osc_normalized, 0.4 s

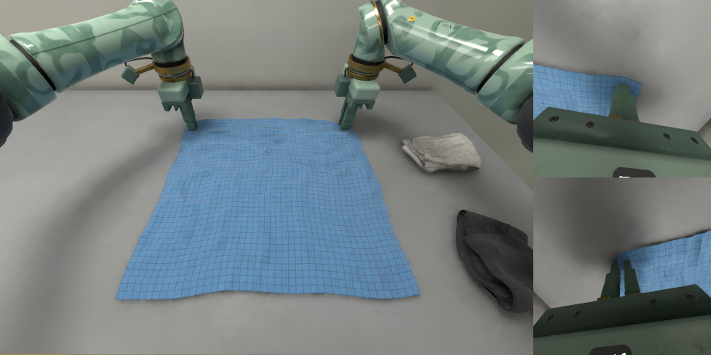R 718 -194 158, 0 2 -100, -100 1 0, 9. L 712 184 157, 0 0 -100, 100 -1 0, 0. Base. Head 0 50. Camera 267 0 485, 64 0 -77, 0 -100 0

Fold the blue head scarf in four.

[0.000, 0.000, 0.000, 0.000, 0.000, 0.000, 0.89, 0.012, 0.001, 0.049, 0.000, 0.000, 0.000, 0.23, 0.000, 0.000, 0.000, 0.000, 0.000]
